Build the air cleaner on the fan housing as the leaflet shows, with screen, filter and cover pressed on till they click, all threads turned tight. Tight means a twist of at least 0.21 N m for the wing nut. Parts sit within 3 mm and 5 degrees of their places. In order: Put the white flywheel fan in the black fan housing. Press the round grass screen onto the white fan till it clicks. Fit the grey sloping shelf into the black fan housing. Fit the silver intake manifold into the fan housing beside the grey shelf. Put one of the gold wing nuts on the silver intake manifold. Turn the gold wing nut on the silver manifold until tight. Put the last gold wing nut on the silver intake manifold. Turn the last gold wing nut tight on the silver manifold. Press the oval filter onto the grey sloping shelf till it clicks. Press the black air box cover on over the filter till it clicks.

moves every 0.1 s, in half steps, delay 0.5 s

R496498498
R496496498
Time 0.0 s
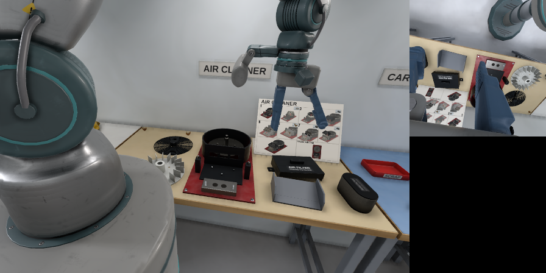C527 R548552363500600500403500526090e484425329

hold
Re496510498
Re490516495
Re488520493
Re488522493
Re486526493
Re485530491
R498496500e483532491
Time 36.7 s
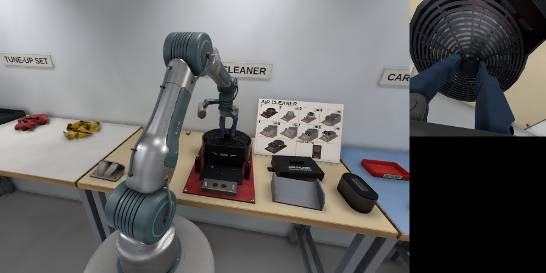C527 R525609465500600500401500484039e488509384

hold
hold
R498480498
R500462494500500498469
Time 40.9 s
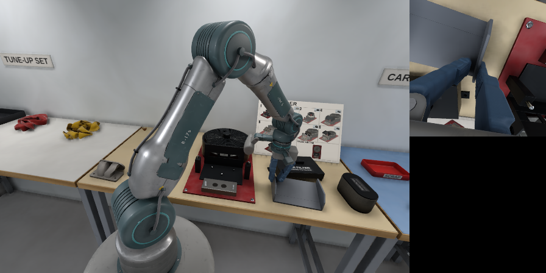C527 R571626403500600500403500524015e508505360

hold
hold
R498496498
R498486498
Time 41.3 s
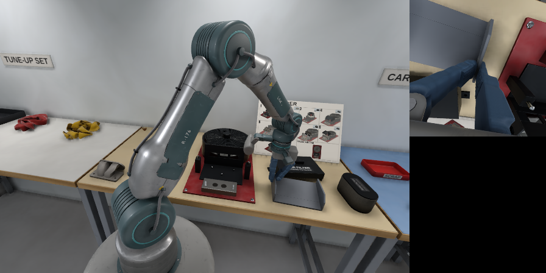C527 R571626403500600500403500524004e507505360

R498474498
R498454498
R500440498
R500444498
R500462498
R498482498
hold
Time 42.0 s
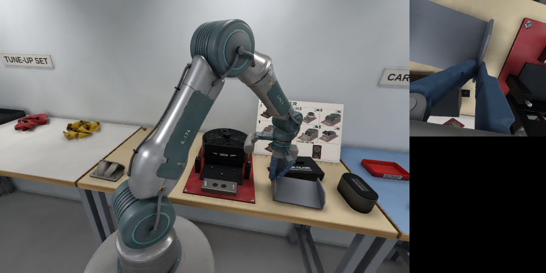C527 R571623403500600500403500524004e505504359

hold
R500480498
R498460498
R490430501
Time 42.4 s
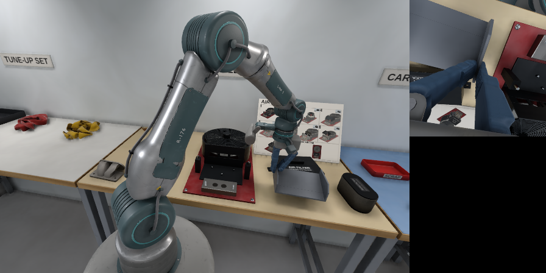C527 R571614403500600500403500524004e503502357

R474414506
R445422517
R420448529500498500500
R404474536500496500500
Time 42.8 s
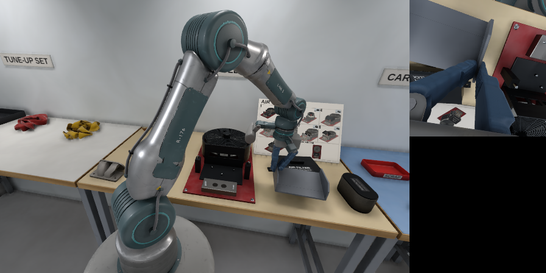C527 R571612403500600500403500524004e501501356

R398490536500496500500
R396498536
R396498536500498500500
R396498538500496502500
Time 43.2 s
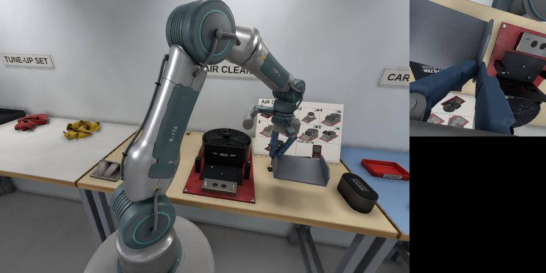C527 R563597406500600500403500524004e491496352

R396498538502496502500
R396498538
R396500536500498500500
R402514534500496500500
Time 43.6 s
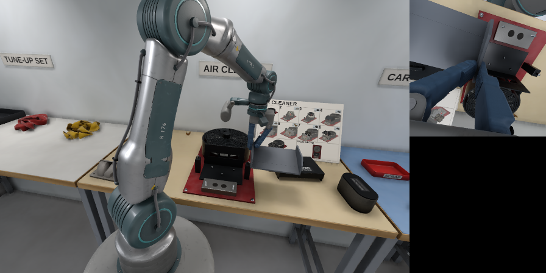C527 R542595414501600500402501522004e480494350

R412532531
R435548522
R457558513
R476564507
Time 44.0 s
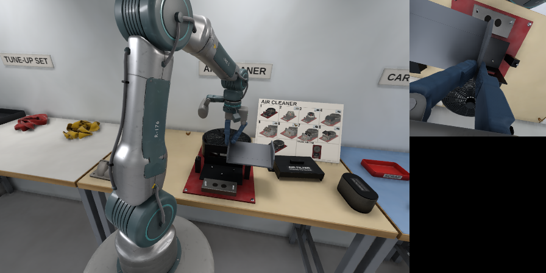C527 R520595423501600500402501520004e474492349

R488566501
R496556500
R498542498
R498520498
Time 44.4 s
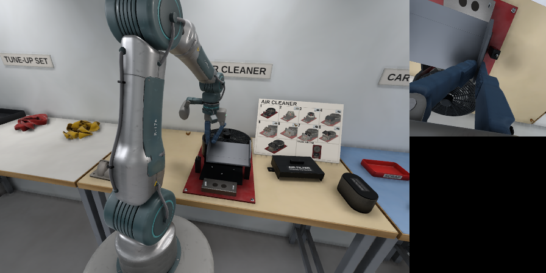C527 R504603429501600500402501518004e472493353

hold
hold
hold
R498498500
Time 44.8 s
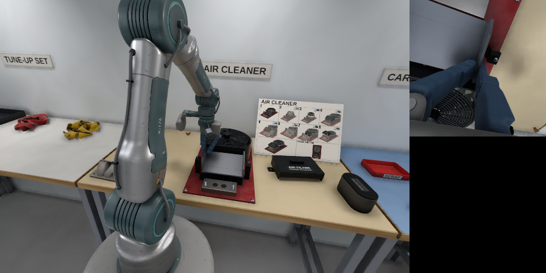C527 R502615430500600500402500518004e474495358

R498502502500498498500
R496504502
R496502502
R496502502
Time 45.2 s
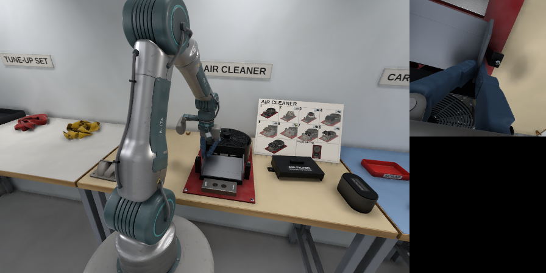C527 R502618430500600500402500518004e475495360

R498502504
R498504502
R498506498
R498506496
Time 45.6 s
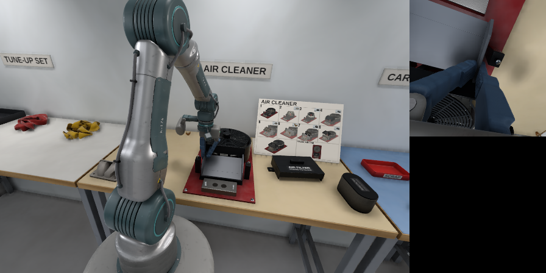C527 R502619431500600500402500517004e475496361

R498506496
R500506498
R500506498
R500506498
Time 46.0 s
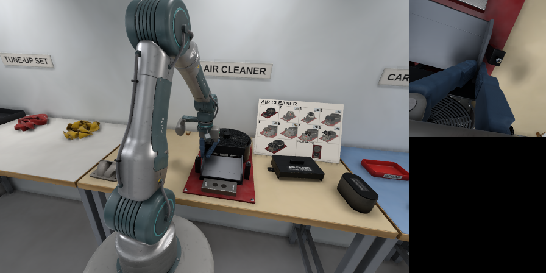C527 R501621432500600500402500517004e475496363

R498504498
R498506498
R498496498
hold
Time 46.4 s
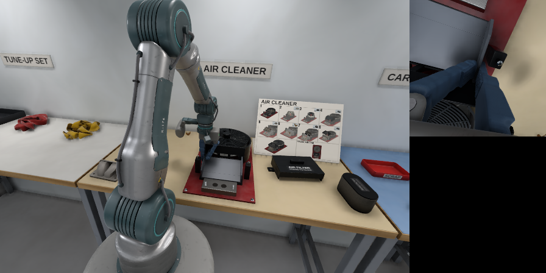C527 R501623432500600501402500517004e475496364

hold
hold
hold
hold
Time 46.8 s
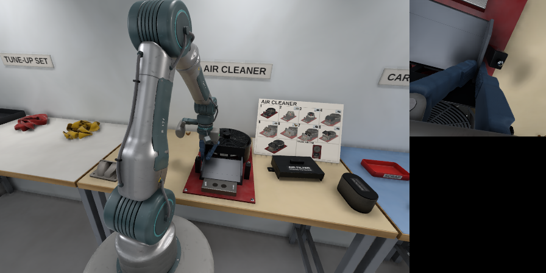C527 R501623432501600500402500517004e476497364

R500498498500500500510
R500498498500498500509
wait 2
R496498498
R494498498
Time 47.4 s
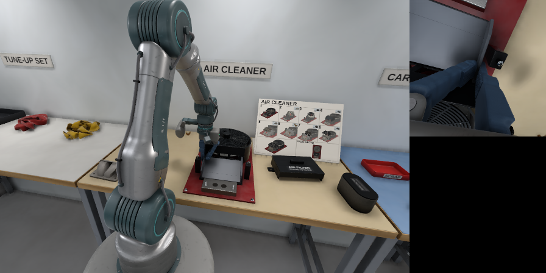C527 R501623432500600500402500517004e476497364

R494496498
hold
hold
R498498498
